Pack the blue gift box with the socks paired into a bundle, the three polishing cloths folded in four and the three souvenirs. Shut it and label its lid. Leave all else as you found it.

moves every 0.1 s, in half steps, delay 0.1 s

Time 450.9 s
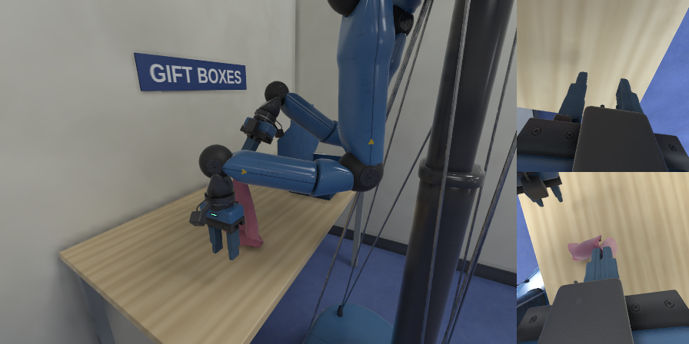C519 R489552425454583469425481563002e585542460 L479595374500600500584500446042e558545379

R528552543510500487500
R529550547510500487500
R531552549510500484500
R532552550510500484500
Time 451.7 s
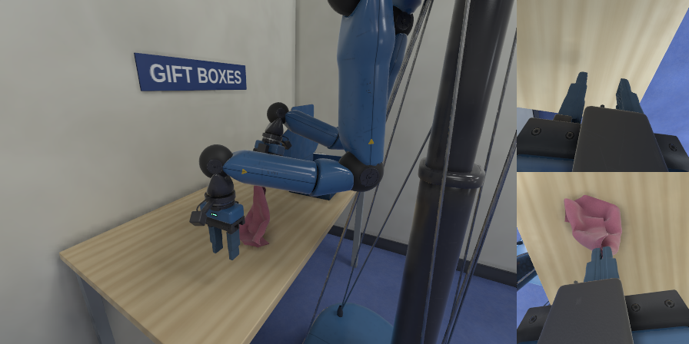C519 R503575446473595482421489561002e594544465 L479595374500600500584500446042e558545379

R532552550507500490500
R534554551505500491500
R535554550505500491500
R534552549507500490500
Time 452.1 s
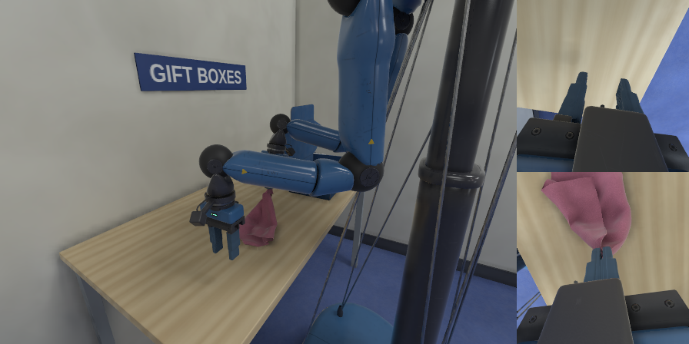C519 R509586455480597486421492560002e600545466 L479595374500600500584500446042e558545379

R529548545508500491500
R528544540508500491500
R525536535507502490500
R519528526505502491500
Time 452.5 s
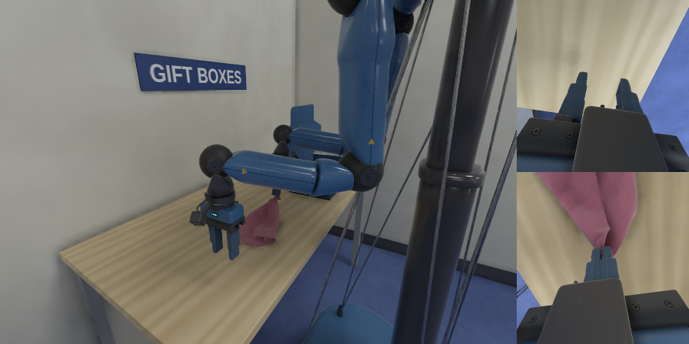C519 R517598467487599492420495560002e604545467 L479595374500600500584500446042e558545379

R510516515504500496500
R504504504
hold
hold
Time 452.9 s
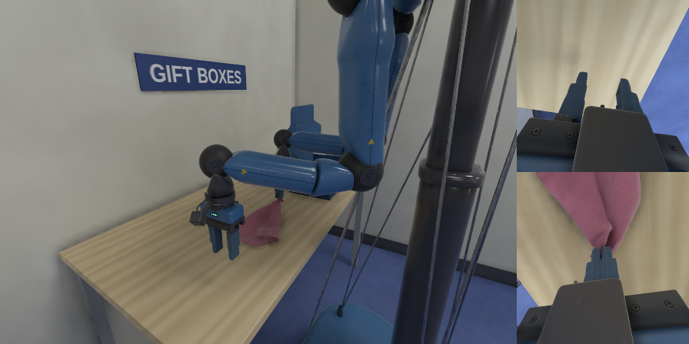C519 R519602470491599494420496560002e604545467 L479595374500600500584500446042e558545379

hold
L511502527
L520506558501498499500
R501500501 L527510573503496500500
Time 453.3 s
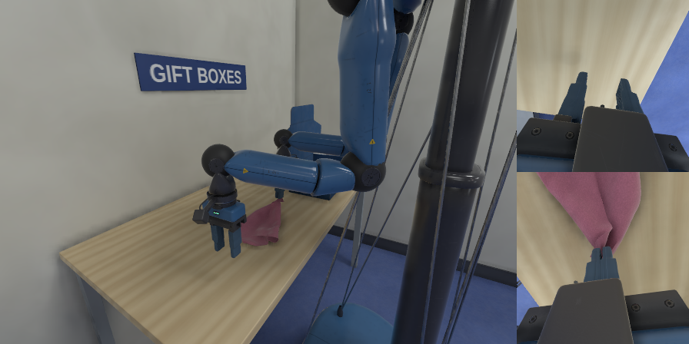C519 R519602470491599494420496560002e604546467 L480595378501600500584499446042e559545378

L527510579503494500500
L529510583503494500500
L529512583503496497500
L529512577504496498500
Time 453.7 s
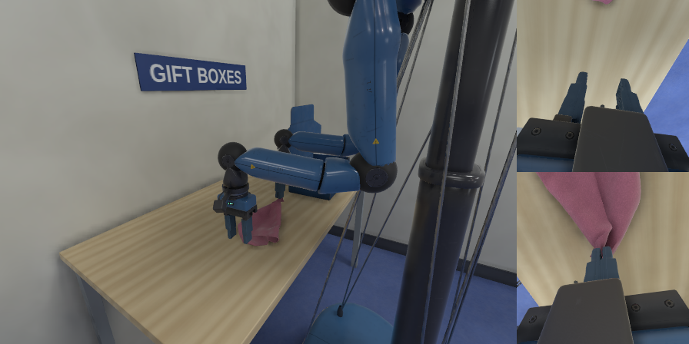C519 R520602470491599494420496560002e604546467 L487598396501600501586500449042e563545375

L526514574504496498500
L526520571
L524524567
L524530564
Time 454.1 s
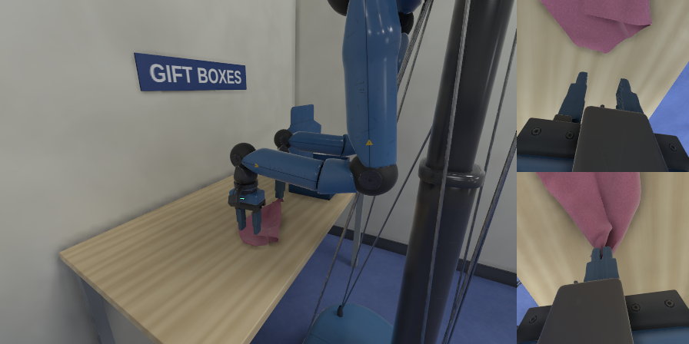C519 R519602470491599494420496560002e604546467 L493602412502600502587499451042e562545371

L526534563
L524536559
L520534555
L515530545
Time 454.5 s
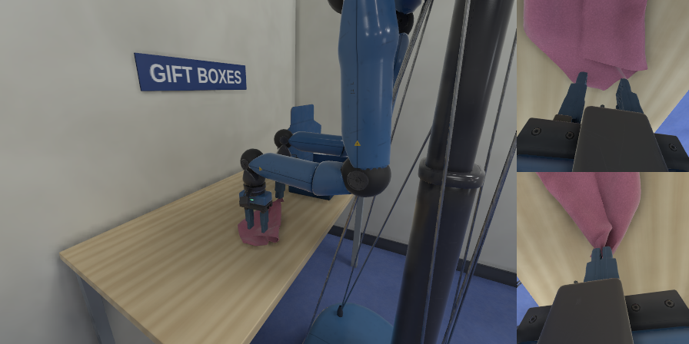C519 R519602470491599494420496560002e604546467 L498608423502600502587499451042e558545371

L514524535
L509512520
hold
hold
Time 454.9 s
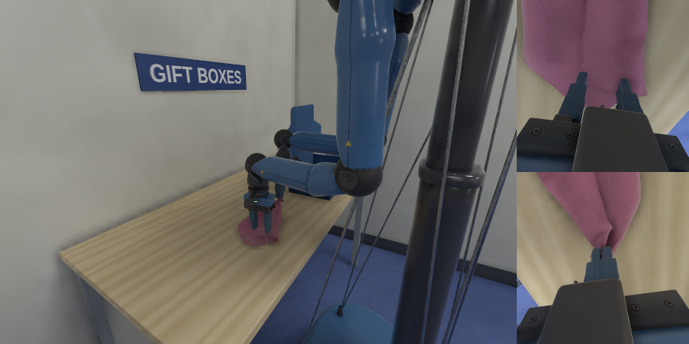C519 R519602471491599494420496560002e604546467 L500613431502600503587499451042e554545372

hold
L499506501500498500500
L499512501
L500516500500498500500
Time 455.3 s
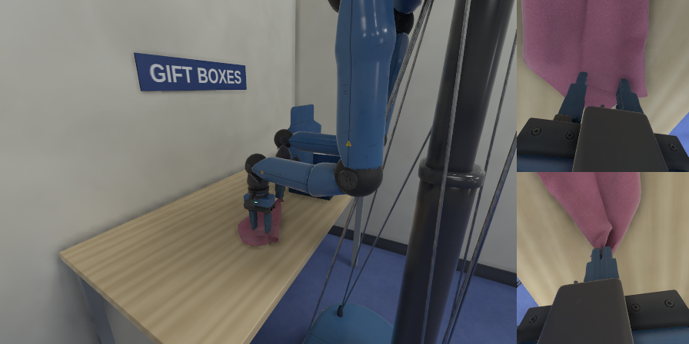C519 R519602470491599494420496560002e604546467 L500614431502600503588500452042e554545372

L500516500
L500514500500496500500
L500512500
L500510500
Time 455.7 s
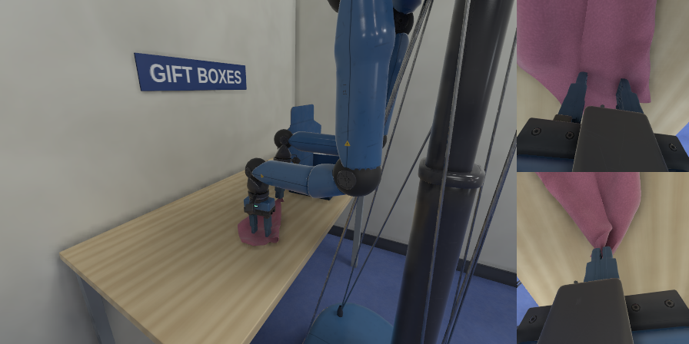C519 R519602470491599494420496560002e604546467 L500618431502600503589499454042e554545373

L500508500
L500506500
L500504500
hold
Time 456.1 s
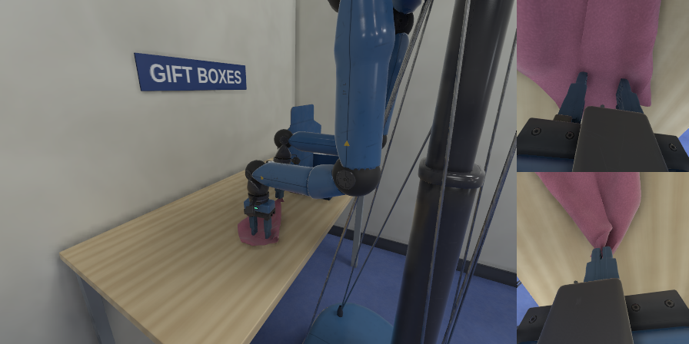C519 R519602470491599494420496560002e604545467 L500619431502600503589499454042e554545373

L500502500500500500492
hold
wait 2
L500502500500500500504
hold
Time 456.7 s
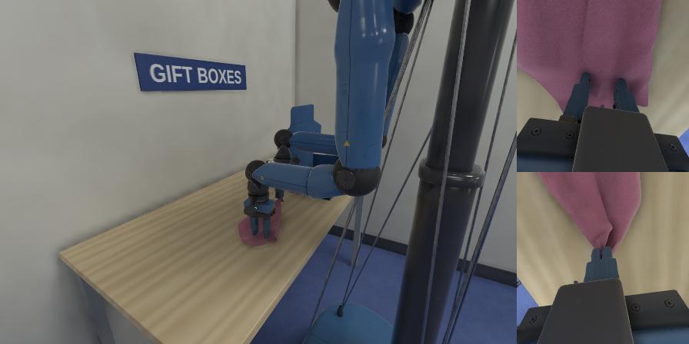C519 R519602470491599494420496560002e604546467 L500619431502600503589500454034e554545373

L501502499500500500493
hold
hold
hold
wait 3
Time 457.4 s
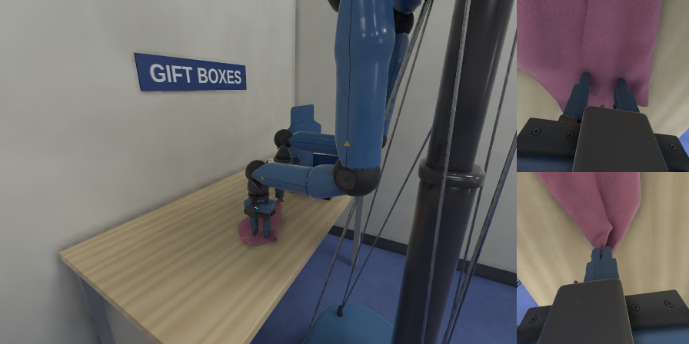C519 R519602470491599494420496560002e604546467 L500619431502600503589500454035e554545373

hold
hold
hold
L500502500500500500493
hold
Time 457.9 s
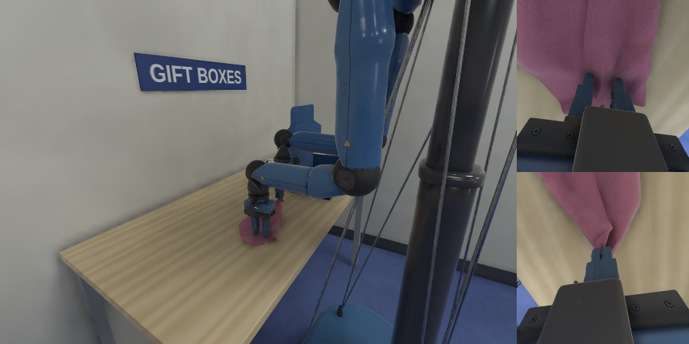C519 R519602470491599494420496560002e604546467 L500619431502600503589500454021e554545373

hold
hold
L500502500500500500493
hold
hold
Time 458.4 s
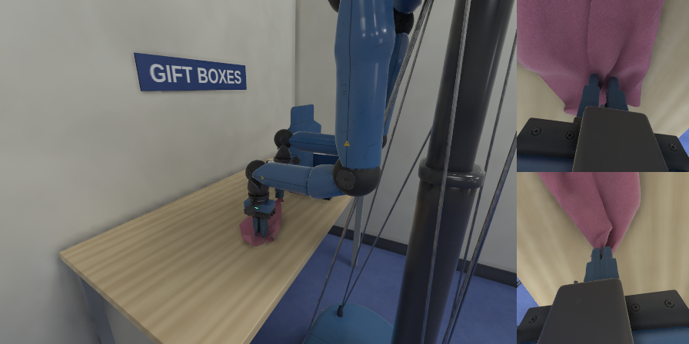C519 R519602470491599494420496560002e604546467 L500619431502600503589500454013e554545373

hold
L501502499500500500493
L501502499500500500493
L501502499501500499495
hold
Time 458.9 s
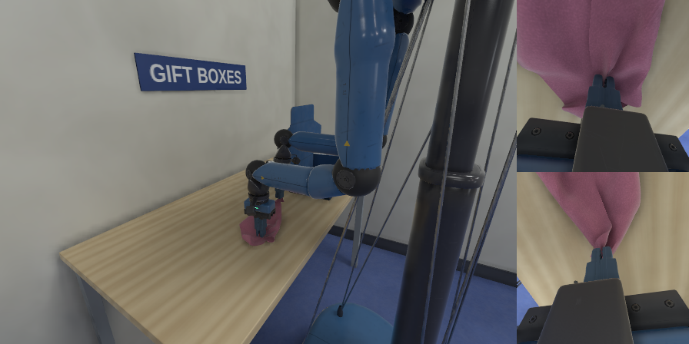C519 R519602470491599494420496560002e604546467 L500619431501600503589500454003e554545373

hold
hold
hold
hold
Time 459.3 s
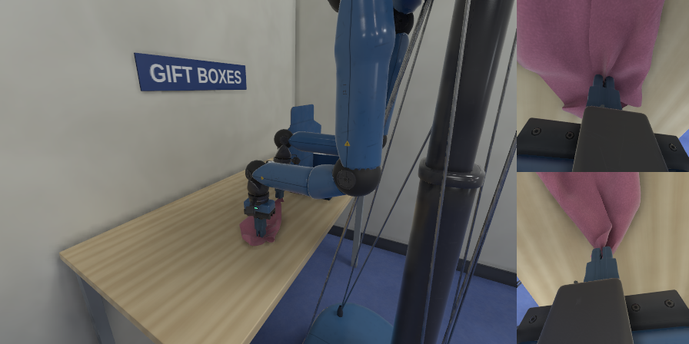C519 R519602470491599494420496560002e604546467 L500619431502600503589500454002e554545373

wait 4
R499494499500494500500 L499482499500500503500
R497488500500488500500 L496460496
R496484502501484501500 L494448494502500504500
R496482502501484501500 L494446494502500504500
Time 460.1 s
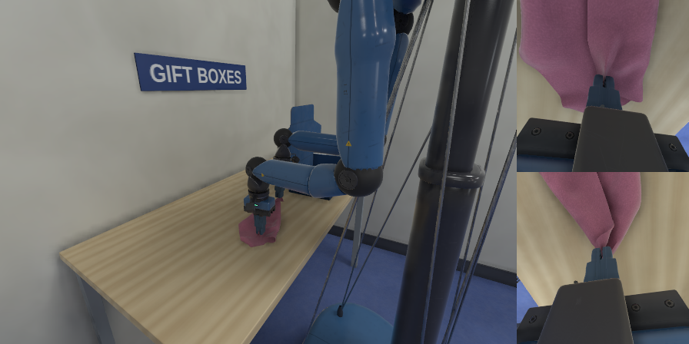C519 R519601470491599494418496556002e604545467 L500615431501600504589501454002e555545372

R497480500503486500500 L494444494502498504500
R494478500503486500500 L493444493502498504500
R489474500504490504500 L488446492503498506500
R486470500507496507500 L483448492503498508500
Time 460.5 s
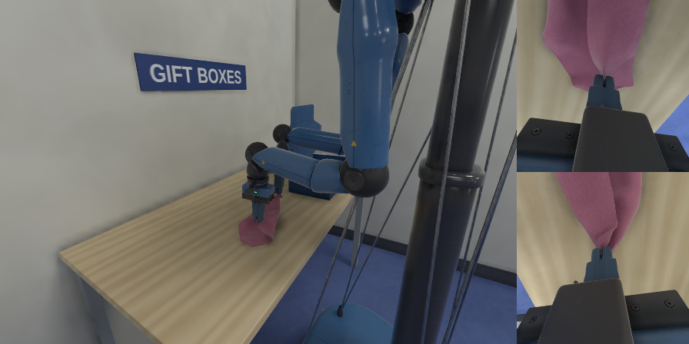C519 R518597471492600495412495546002e602545467 L498603429497600505589505455002e557545370

R483466500509498505500 L479446491502498510500
R479460502507498507500 L476446491502498510500
R475456501507498507500 L473446491503496511500
R473456499509498508500 L470448491503496511500
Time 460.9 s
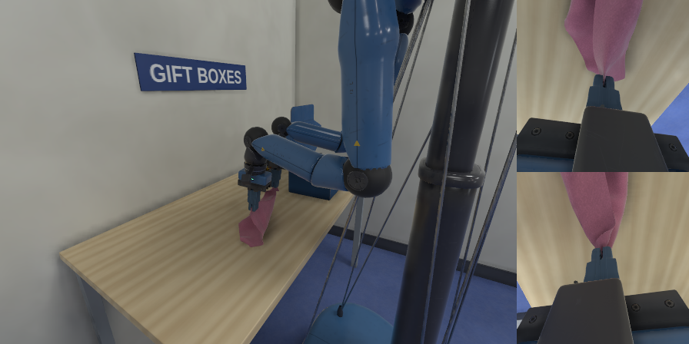C519 R514589471487599500411488544002e601545467 L494591427491599507589512456002e558545370

R470456499510498507500 L469450489502498510500
R470454499509498505500 L469450489502498510500
R470456499507498507500 L470452491502496510500
R470458499509498508500 L470456491502496510500
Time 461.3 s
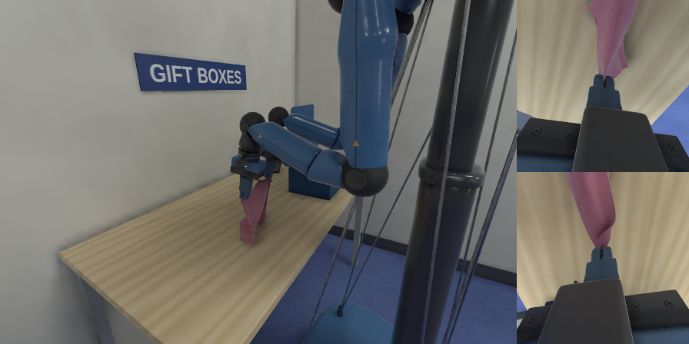C519 R509580471482598506411481542002e595544467 L488581425484598509589519458002e557545372

R470460499507496510500 L472458492503496511500
R469460498504496510500 L472458492503496511500
R466460498504496510500 L472458492504496510500
R465460499504496510500 L470460494504496510500
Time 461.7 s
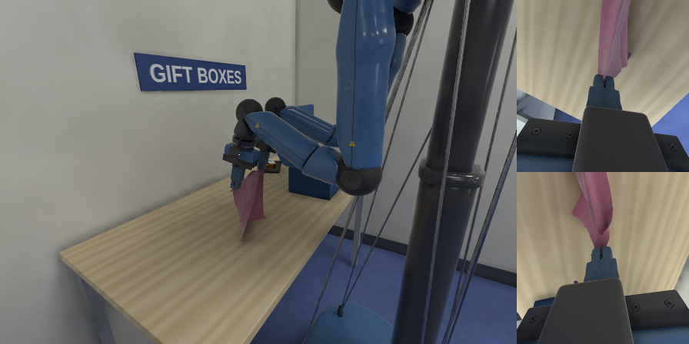C519 R501570470474596511412472538002e590543466 L481570423475596511588527462002e554545374

R463460501504496510500 L469462492503496511500
R465462499504498510500 L470462494503496511500
R467466499504498510500 L473466494503496511500
R470468499504496510500 L476468494503496511500
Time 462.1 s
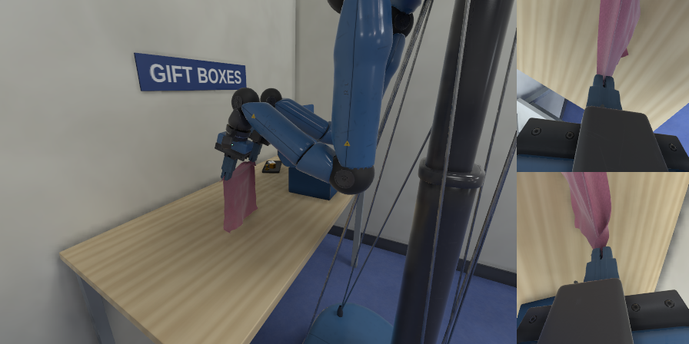C519 R494562470468594513413466535002e584542465 L475562422468594513587534465002e551546376

R475472501504496510500 L479472493504496510500
R480478500504496510500 L483478495504496510500
R489488500 L491488497502498507500
hold
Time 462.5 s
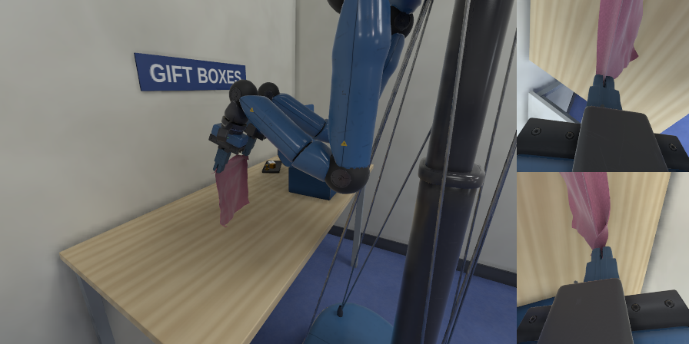C519 R488556470461591514415458531002e581541465 L470556421461591515585542469002e550546377

R501500501501500501500 L500500500
R501500501
hold
hold
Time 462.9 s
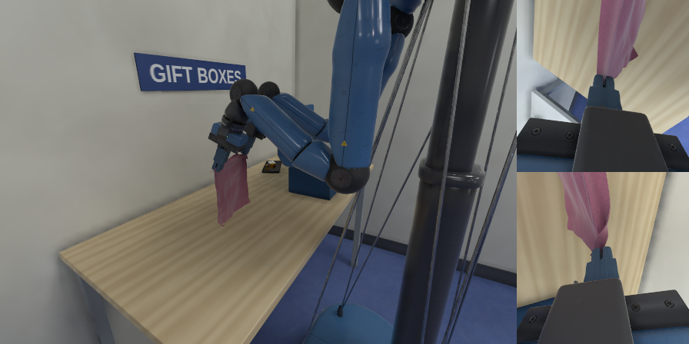C519 R487555470459590515415456530002e581541465 L469555421459590515585544469002e550546377

hold
hold
hold
hold
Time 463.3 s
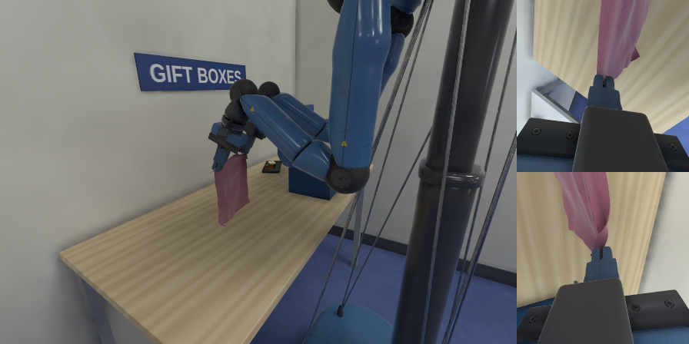C519 R487555470459590515415456530002e581541465 L469555421459590515585544469002e550546377

hold
hold
hold
hold
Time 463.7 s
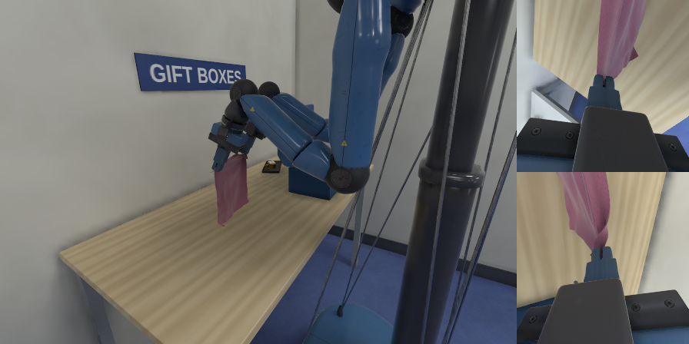C519 R487555470459590515415456530002e581541465 L469555421459590515585544469002e550546377

hold
hold
hold
hold
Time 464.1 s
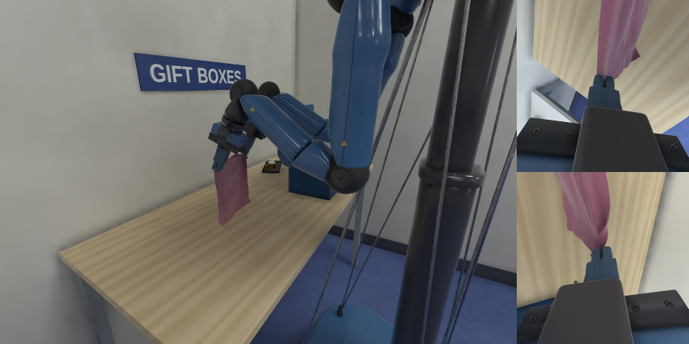C519 R487555470459590515415456530002e581541465 L469555421459590515585544469002e550546377

hold
hold
hold
hold
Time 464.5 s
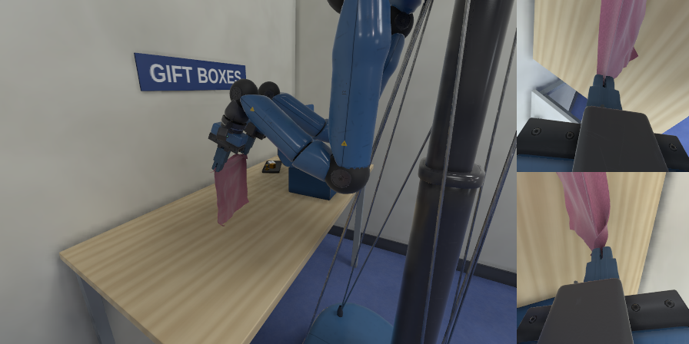C519 R487555470459590515415456530002e581541465 L469555421459590515585544469002e550546377

hold
hold
hold
hold
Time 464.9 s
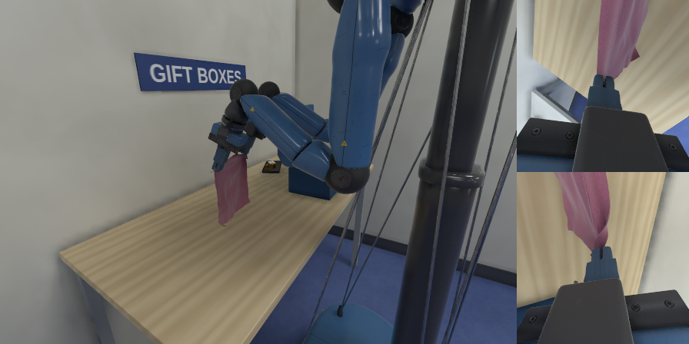C519 R487555470459590515415456530002e581541465 L469555421459590515585544469002e550546377

hold
hold
hold
hold
R501506501 L501506499
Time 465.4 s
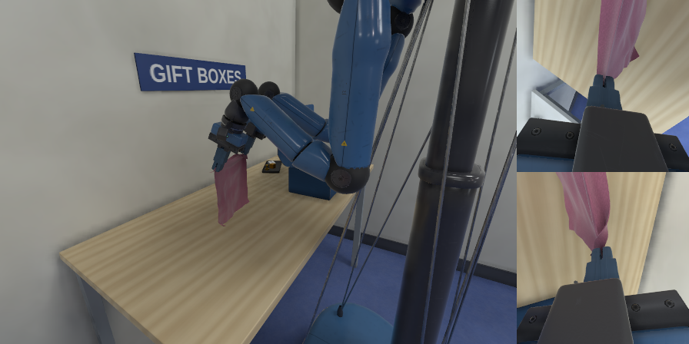C519 R487555470459590515415456530002e581541465 L469555421459590515585544469002e550546377

R501510501499502499500 L501510499
R504514501 L501514499499500499500
R504516501500500497500 L503516497500500497500
R504518501 L503518497
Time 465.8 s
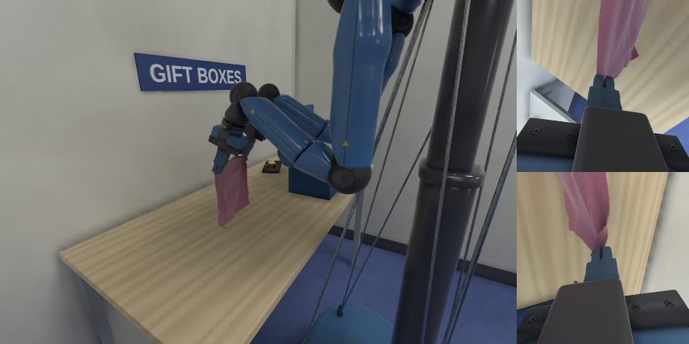C519 R487557470459590514415457531002e581541465 L469557421460590515585543469002e551546377

R507522501 L506520497499500499500
R517532497500500494500 L515530493497500494500
R528542494498500490500 L528540488496500490500
R539550488497502489500 L539550485496500490500
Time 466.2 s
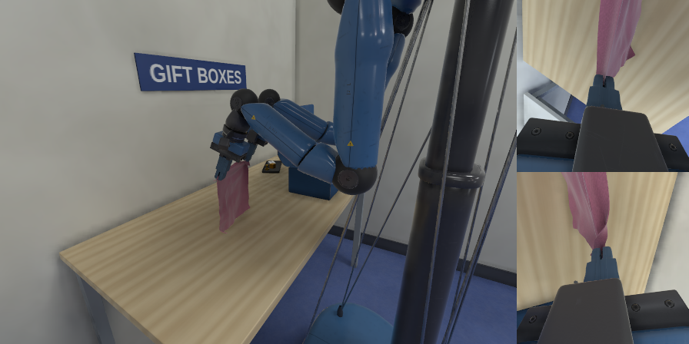C519 R489563469462592514414460531002e584542465 L471563420463592514586540468002e553546375

R549558483497502489500 L548556482496500490500
R555560483497500489500 L553560479496498490500
R558560483496500490500 L556560479497498492500
R560562480497500492500 L559560479497500492500
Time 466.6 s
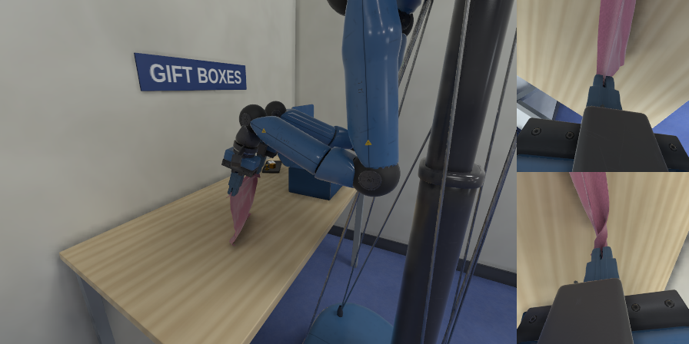C519 R498573466469594511411467532002e591544465 L480573417469594511589533468002e562544370

R563564480498500490500 L560562477497500489500
R563564480498500490500 L564564476497500489500
R565564479497500492500 L564564476497500492500
R569568477497500492500 L567568476497500494500
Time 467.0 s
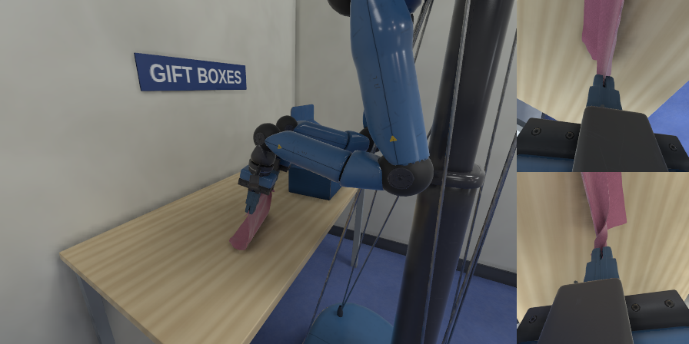C519 R512588461475596509409474532002e603545466 L494588412476597509591526467002e572541362

R573572478498502493500 L572570474497500494500
R576574475500500494500 L576572473497500494500
R577574474498500496500 L577574471500500494500
R576572475497500494500 L574572471500500494500
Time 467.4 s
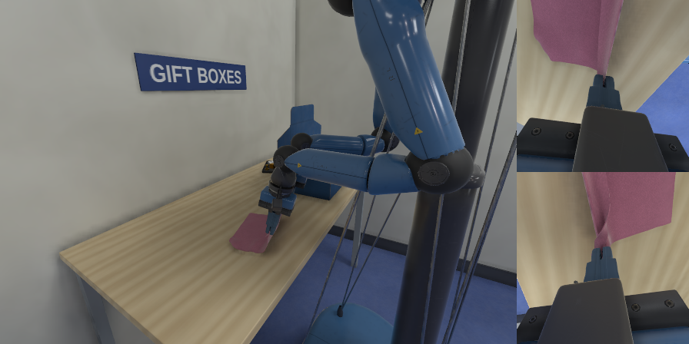C519 R527603455479598508408478533002e616546468 L509603406479598507592522467002e580536351

R567564479497500494500 L566564474497500494500
R553550485500500494500 L552548480497500494500
R537534491500500494508 L536534485497500494510
R521520495 L520520491498500496508
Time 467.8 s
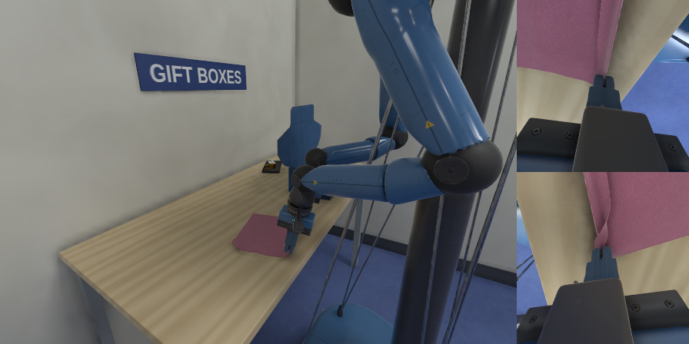C519 R539615451482598507408481533002e625544471 L521614402482598506592519466002e580531341

R510510498499500499518 L510508496500500497518
R508504500 L507502496
R511502500501502499527 L510500496500500500528
R511498497 L511498497500500500500
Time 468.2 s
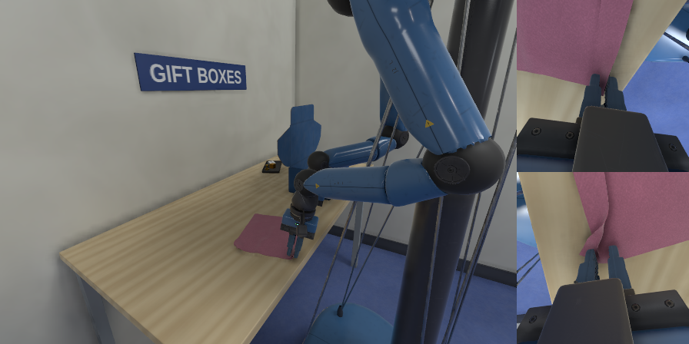C519 R542617450483598506407482533025e626544472 L524617401484598506593517466011e580531339

R511498494500500500510 L510498496500500500523
R510496496 L508498497
R507494498 L508494497
R506486503497500497500 L506486494500500497500
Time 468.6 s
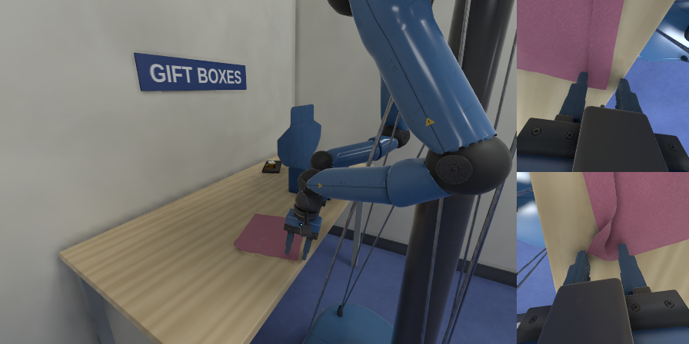C519 R544616449483598506408482534040e627544473 L526617400484598506593518466040e579530336

R507478507497500494500 L504478490497500494500
R507466510498500493500 L503466489497500494500
R509460511498500493503 L501458487498500493504
R509460511498500496500 L498460487498500493500
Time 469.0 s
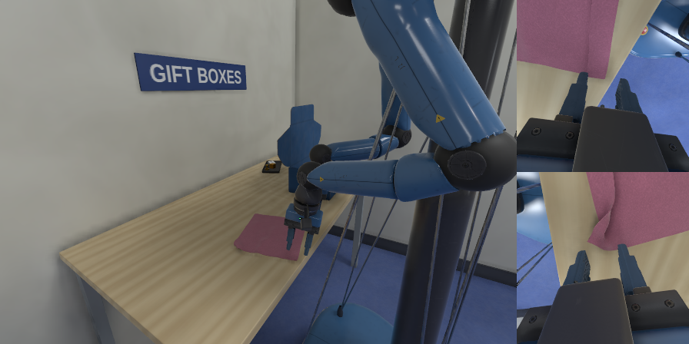C519 R546611451487599504407487534040e629544472 L527610398487599505593514466040e582528336

R507468510498500496500 L497468489497500494500
R503482506 L498482493
hold
hold
